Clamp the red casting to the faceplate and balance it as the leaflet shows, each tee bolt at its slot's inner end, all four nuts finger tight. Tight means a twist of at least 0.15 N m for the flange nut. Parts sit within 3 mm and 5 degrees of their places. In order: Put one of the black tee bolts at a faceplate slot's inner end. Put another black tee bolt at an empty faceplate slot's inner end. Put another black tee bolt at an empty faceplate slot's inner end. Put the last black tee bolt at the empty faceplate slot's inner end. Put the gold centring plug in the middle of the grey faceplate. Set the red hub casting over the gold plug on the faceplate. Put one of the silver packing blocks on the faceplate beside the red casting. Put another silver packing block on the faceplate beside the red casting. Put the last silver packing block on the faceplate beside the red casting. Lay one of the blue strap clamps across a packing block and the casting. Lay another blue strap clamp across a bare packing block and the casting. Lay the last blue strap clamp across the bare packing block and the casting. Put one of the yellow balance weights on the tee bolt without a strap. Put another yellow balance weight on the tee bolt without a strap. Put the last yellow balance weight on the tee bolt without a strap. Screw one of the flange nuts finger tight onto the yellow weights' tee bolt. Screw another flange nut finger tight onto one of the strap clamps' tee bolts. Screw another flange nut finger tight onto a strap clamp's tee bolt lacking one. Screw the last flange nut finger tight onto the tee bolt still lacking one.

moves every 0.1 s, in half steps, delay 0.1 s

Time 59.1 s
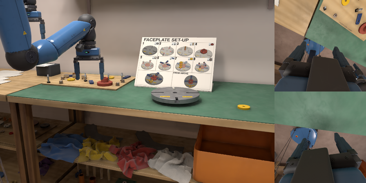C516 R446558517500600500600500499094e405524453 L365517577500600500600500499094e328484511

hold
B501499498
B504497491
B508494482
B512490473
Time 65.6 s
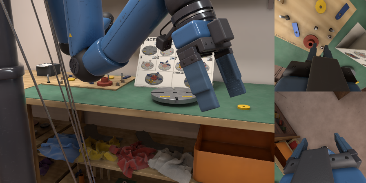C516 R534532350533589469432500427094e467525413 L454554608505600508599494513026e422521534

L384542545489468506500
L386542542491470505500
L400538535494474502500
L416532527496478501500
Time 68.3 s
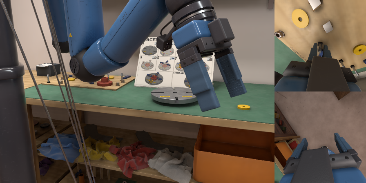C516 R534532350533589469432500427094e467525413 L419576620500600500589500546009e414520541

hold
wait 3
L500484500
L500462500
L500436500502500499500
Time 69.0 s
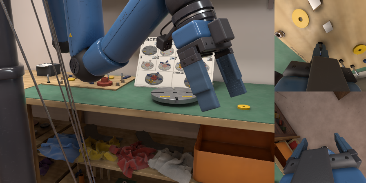C516 R534532350533589469432500427094e467525413 L419574620500600500589500546008e414520541

L503420497502502499500
L523428487502512499500
L547448478500524500500
L567474469500532500500
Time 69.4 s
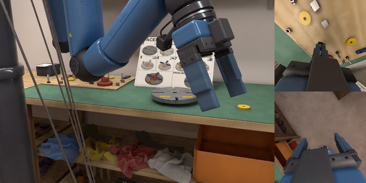C516 R534532350533589469432500427094e467525413 L423559619500600502592499540008e416520540

L580490462502538499500
L594498455502546499500
L607500448502552499500
L613500443502556499500
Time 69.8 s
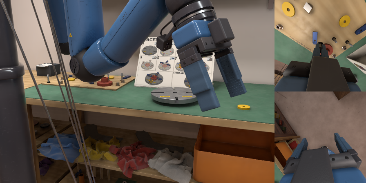C516 R534532350533589469432500427094e467525413 L442557610500600503600499509008e420522534

L617500442500558500500
L620502443498560501500
L620504443498560501500
L618504444498560501500
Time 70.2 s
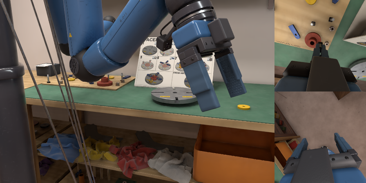C516 R534532350533589469432500427094e467525413 L468557597501600503593500464008e427522531

L620504445496560501500
L620506443496558501500
L620508443498558501500
L618510444497558499500
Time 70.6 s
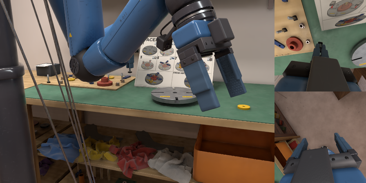C516 R534532350533589469432500427094e467525413 L494558584500600501568501427008e438519532

L618510444497558499500
L620510443500558500500
L620512445500558500500
L613512448499556498500
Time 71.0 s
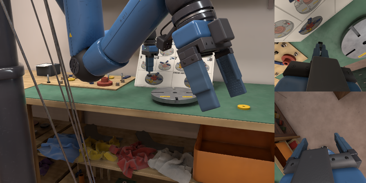C516 R534532350533589469432500427094e467525413 L520561571499600500530501405008e454512532

L605514450499552498500
L584528461499542498500
L561542473499530498500
L531542486499516498500
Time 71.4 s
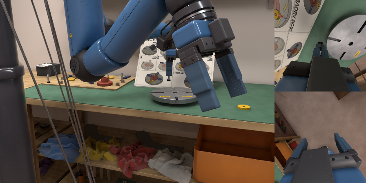C516 R535532350533589469432500427094e467525413 L541567561499600500494500400008e469502531

L510534498
L501522502
L499508503
hold
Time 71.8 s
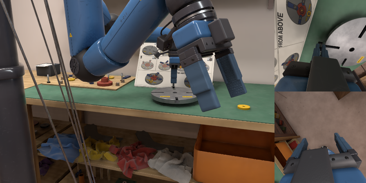C516 R534532350533589469432500427094e467525413 L544573560500600500490500401008e470501532

hold
hold
L499500496
L497500492
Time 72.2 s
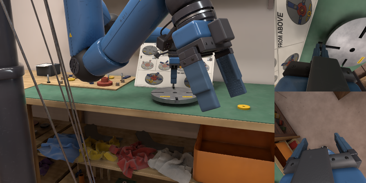C516 R534532350533589469432500427094e467525413 L544573560500600500490500401008e470501532

L497498491
L497498491
L497500491
L499500492
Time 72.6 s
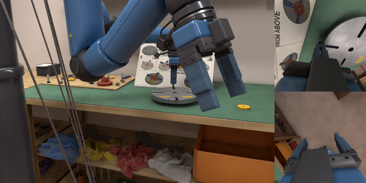C516 R534532350533589469432500427094e467525413 L543573558500600500490500400008e469503530

L500500496501502497500
L501504497
L501506497
L499504496
